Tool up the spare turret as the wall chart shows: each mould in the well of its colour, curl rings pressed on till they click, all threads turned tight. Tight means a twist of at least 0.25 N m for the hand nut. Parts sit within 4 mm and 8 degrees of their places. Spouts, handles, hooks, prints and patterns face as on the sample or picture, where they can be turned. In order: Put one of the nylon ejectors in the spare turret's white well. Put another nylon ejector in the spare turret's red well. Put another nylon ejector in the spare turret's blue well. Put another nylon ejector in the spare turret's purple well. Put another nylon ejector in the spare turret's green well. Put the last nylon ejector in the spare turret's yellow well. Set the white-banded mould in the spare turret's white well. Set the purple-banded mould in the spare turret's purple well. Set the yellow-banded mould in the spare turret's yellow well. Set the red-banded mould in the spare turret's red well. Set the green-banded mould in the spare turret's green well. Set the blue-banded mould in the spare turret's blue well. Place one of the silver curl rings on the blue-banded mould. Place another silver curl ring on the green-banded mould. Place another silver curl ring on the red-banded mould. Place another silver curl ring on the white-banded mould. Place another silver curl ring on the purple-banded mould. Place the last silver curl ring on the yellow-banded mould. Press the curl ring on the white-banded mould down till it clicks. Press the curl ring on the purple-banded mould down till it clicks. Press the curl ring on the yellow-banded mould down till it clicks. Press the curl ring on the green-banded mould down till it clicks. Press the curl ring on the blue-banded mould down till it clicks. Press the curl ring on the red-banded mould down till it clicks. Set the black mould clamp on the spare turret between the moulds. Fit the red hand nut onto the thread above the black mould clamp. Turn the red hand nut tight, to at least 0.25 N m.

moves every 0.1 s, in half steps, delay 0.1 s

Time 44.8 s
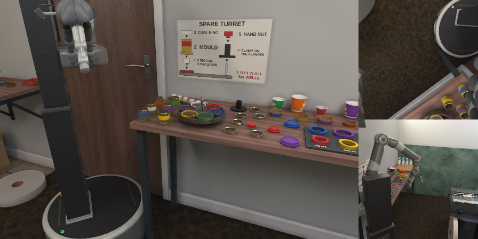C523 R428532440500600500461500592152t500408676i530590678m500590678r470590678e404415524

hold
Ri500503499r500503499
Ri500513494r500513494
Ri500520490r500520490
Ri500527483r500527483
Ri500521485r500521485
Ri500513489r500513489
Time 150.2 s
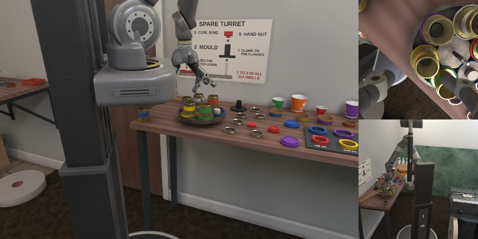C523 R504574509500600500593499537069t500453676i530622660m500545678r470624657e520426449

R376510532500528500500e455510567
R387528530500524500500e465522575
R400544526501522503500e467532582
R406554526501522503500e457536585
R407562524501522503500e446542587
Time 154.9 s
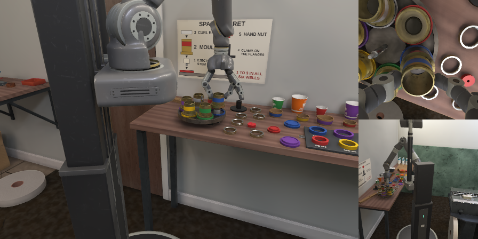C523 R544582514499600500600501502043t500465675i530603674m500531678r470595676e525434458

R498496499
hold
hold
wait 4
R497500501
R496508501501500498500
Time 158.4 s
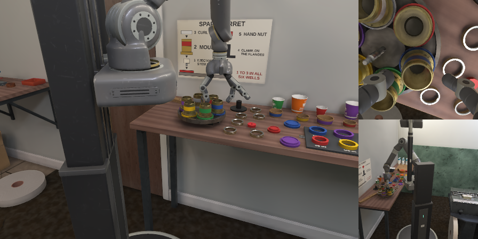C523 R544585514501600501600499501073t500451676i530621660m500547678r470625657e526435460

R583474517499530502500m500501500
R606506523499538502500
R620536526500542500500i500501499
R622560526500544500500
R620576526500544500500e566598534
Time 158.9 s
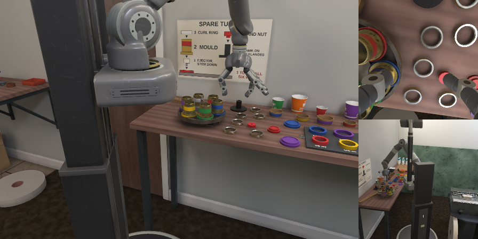C523 R568582519500600500596500471076t500449676i530624657m500548678r470625657e533442460

R611580522501540498500
R591576518501532498500
R561558513503522497500
R530534506503512497500
R512514502
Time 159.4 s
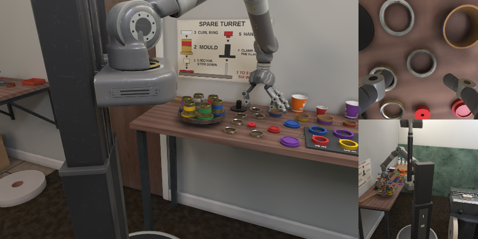C523 R595602525499600500581501441076t500449676i530625657m500549678r470625657e547467468

hold
hold
hold
hold
R501508498t500505500m500495500
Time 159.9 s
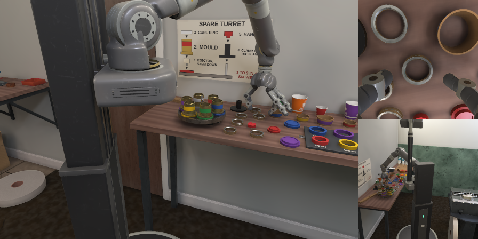C523 R596604525500600500580500440076t500449676i530625657m500549678r470625657e548468469

R501516498
R500522500t500505500m500495500
R500526500t500505500m500495500
R498522499t500505500m500495500
R500514500t500505500m500495500
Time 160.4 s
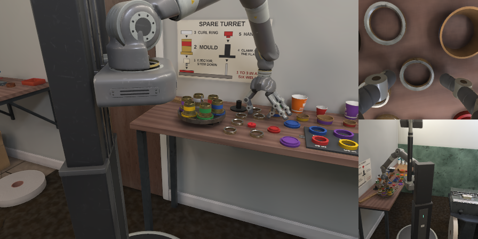C523 R596609525500600500580500440064t500455676i530625657m500542678r470625657e549472470

R500506500t500505500m500495500
Rt500505500m500495500
R500502500t500505500m500495500
Rt500505500m500495500
Rt500501500m500499500
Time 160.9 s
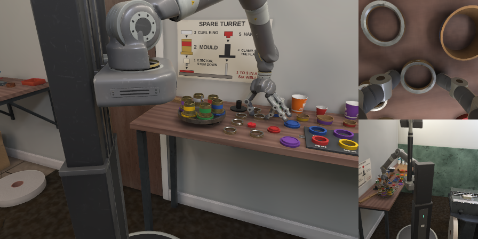C523 R596610525500600500580500440052t500461676i530625657m500537678r470625657e549473470

Rt500506499i500497503m500489498r500498502
Rt500513497i500493506m500479494r500494505
R498494499t500517495i500493506m500472491r500491508
R496482499t500517495i500492506m500474492r500492506
R484454497t500519495i500492506m500474492r500492506
R467430492i500492506r500492506
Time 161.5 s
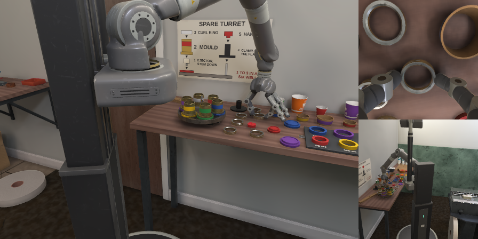C523 R596609525500600501580500440048t500463675i530617663m500534677r470617664e549471470

R437412486i500492505r500492505
R407410480i500492505m500473492r500492505e445396474
R389412478i500492505e434398470
R382422475i500492504r500494503e427406472
R377448475e431424480
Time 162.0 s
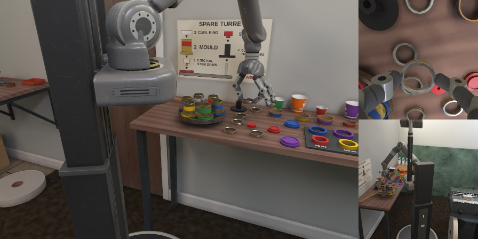C523 R577586521501600501580500440048t500463675i530605672m500534677r470605671e536446463

R382474475i500496502r500495503e441444487
R395494478i500495502r500495502e451462495
R415502482e464476500
R445510489
R474514495499498502500r500498501
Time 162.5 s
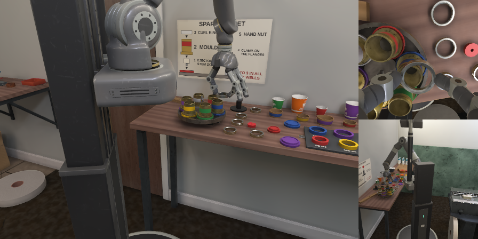C523 R547579515501600501580500440048t500463675i530596676m500534677r470597675e520431460

R491510497
hold
hold
hold
hold
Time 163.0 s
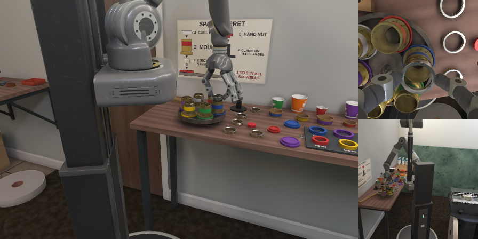C523 R543581514500600500580500440048t500463675i530595676m500534677r470595676e519431461

hold
R500500500
R502502501
hold
hold
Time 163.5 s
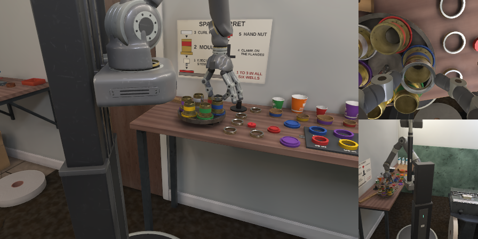C523 R544582514500600500580500440048t500463675i530595676m500534677r470595676e519432461

hold
R500504500502500501500
R500510500504500499500
R500514500
R498514499
R498512499
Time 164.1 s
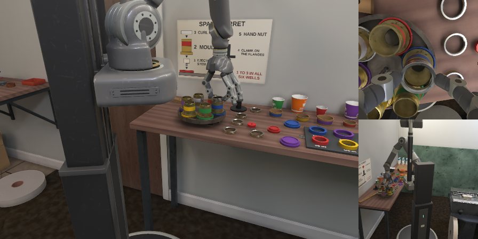C523 R544584514500600502580501441048t500463675i530595676m500534677r470595676e520433461

R500508500
hold
hold
R500500500t500509498m500486497
R500498500t500499500m500499500
R500496500t500498500m500501500
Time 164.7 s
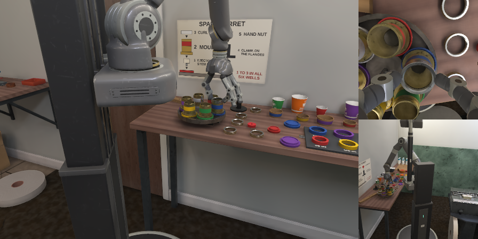C523 R543585514500600502580501440048t500463675i530595676m500534678r470595676e521433462

R500492500t500497500m500502500
R500482500t500497500m500503500
R501474498t500496500i500509496m500505500r500508496
R501482498i500517491r500517491
R500494500i500517490r500522486
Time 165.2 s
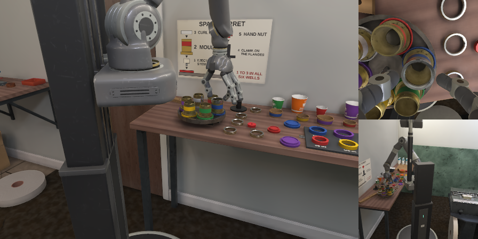C523 R544582514500600502580501440057t500459676i530597675m500539678r470597676e519431460

Ri500516489
Rt500499500i500514490r500513490
R500498500t500495500i500510492m500504500
R506490502t500492500i500506495m500508500r500506496
R518484509500502500500
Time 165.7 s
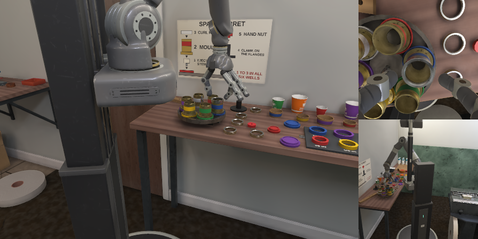C523 R544581514500600502580501441063t500456676i530622660m500542678r470622659e519431460

R546490521500506500500r500501499
R575502533498508499500
R600524542497510501500
R609544545497510501500r500503497
R594566540498510499500e563584537
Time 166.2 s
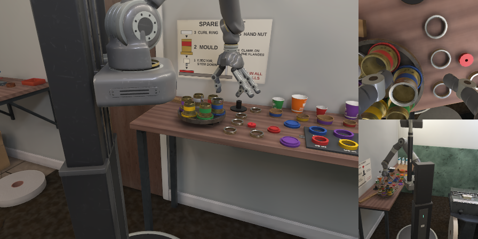C523 R559581521500600501577501436076t500449676i530624657m500549678r470622659e526437463

R570580529501508498500e553584536
R539580516501504498500e536568530
R516570508
R503546503
R500524500
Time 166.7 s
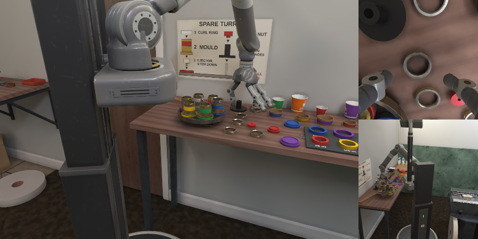C523 R576600528499600499573500432076t500449676i530624657m500549678r470622659e539458472

R499508497
R498502499
hold
hold
R501506498t500504500m500496500r500502498
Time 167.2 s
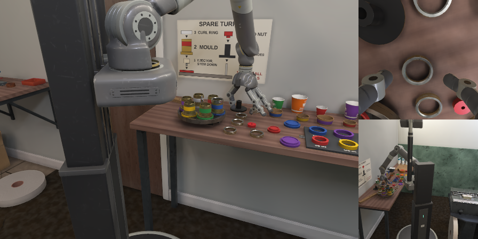C523 R575604528500600500573500432076t500449676i530624657m500549678r470622659e539460473

R499514497t500505500m500495500
R499522497t500505500m500495500
R500526500t500505500m500495500
R500522500t500505500m500495500
R500514500t500505500m500495500
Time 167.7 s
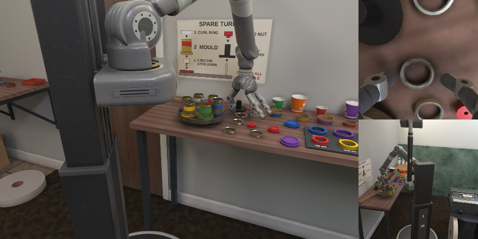C523 R575608528500600500573500432066t500454676i530624657m500543678r470621660e540463475

R500506500t500505500m500495500
Rt500505500m500495500
Rt500505500m500495500
Rt500505500m500495500
Rt500500501m500499500
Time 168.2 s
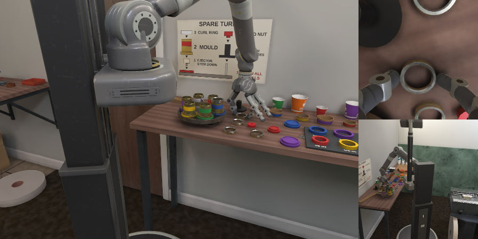C523 R575610528500600500573500432052t500461676i530624657m500536678r470621660e541464475

Rt500506499i500498502m500490498r500502498
Rt500512497i500493506m500480495r500498501
R500494500t500518495m500473492r500494505
R500482500i500492506r500493505
R498456499t500519495i500492506m500473492r500495504
R493432495500502500500i500492506r500496503
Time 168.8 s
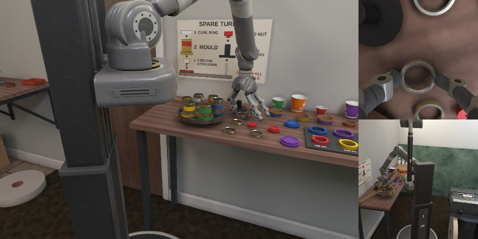C523 R575607528500600500573500432048t500463676i530616664m500534678r470612668e540463475

R478416486500504500500i500492505r500499501
R457410476500506500500i500492505
R432408463500510500500i500492505r500499501
R409410451499512502500i500492504e433406451
R397418442499514502500e426410446
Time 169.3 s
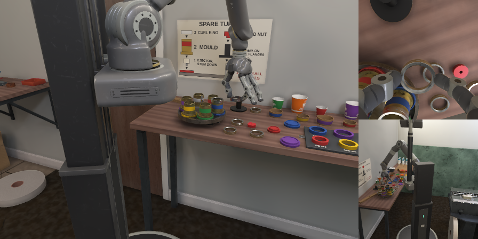C523 R564584522501600501569500427048t500463676i530604672m500534678r470609670e530443467

R396430442497516501500e421422448
R395464443497514501500i500495502
R399502445499514502500
R417534453499512504500
R440548466499508504500
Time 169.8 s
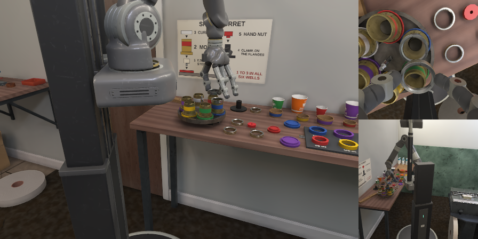C523 R536574506501600501558500419048t500463676i530596676m500534678r470606671e510424455

R464540481499504502500
R484522492
R495508496498502499500
hold
hold
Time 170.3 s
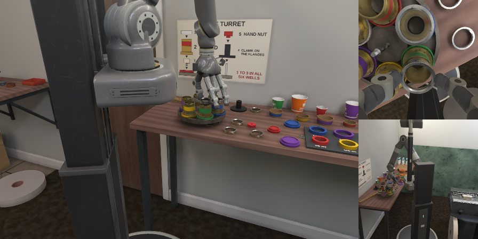C523 R529581502500600500555500417048t500463676i530595676m500534678r470606671e509425459

hold
R500504500502500501500
R500510500504500499500
R500514500504500499500
R498514499
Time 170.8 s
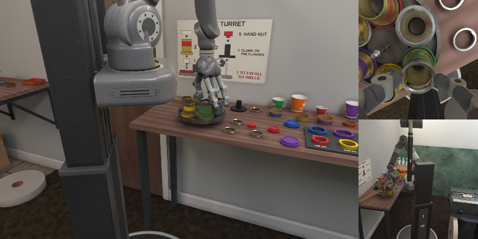C523 R529583503501600502555501417048t500463676i530595676m500534678r470606671e509426459

R501512498
R500508500
hold
hold
hold
Rt500514497m500479495r500501499
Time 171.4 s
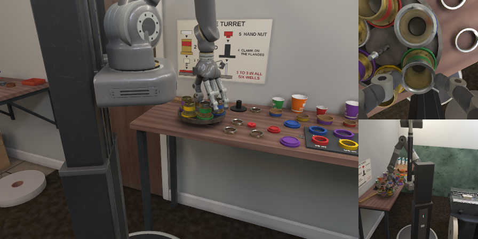C523 R529585503501600502555502417048t500463676i530595676m500534678r470606671e510427461

R501498498t500505499m500493499
R501496498t500499500m500501500r500501500
R500492500t500498500m500502500
R500482500t500497500m500502500
R500474500t500496500m500503500
R498482499t500495500i500514493m500505500r500510493
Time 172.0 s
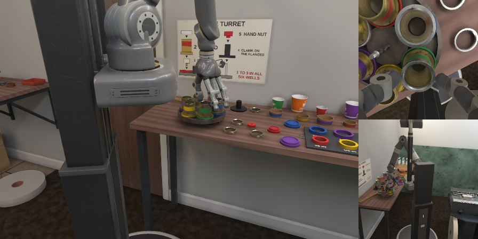C523 R529583503501600502555502417053t500461676i530595676m500537678r470606672e509426459

Ri500520489r500514490
R500500500i500522486r500512491
Ri500515489r500509492
R501498498500498500500t500496500i500510492m500504500r500505495
R504492499500494500500t500493500i500506495m500508500r500505496
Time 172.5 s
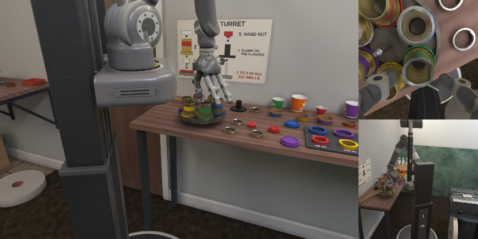C523 R529581502501600502555502417061t500456676i530618662m500541678r470618662e508424458

R512486502500488500500r500508493
R526488505500472500500i500502498r500505496
R542494507500456500500r500504497
R554500509498444499500
R558500510498436499500
